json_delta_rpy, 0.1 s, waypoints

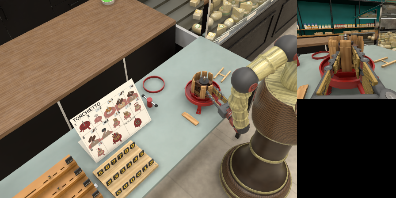R 438 86 139, 78 -63 1, -63 -78 0, 35. Base. Camera 249 1228 1415, 31 -57 -76, -91 -42 -5

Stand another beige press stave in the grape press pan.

{"arm": {"position": {"x": 0.0, "y": 0.2, "z": 0.1}, "rotation": {"roll": 0.7, "pitch": 0.5, "yaw": -0.3}}, "base": {"forward": -0.1, "left": -0.5, "turn_left": 0.0}}
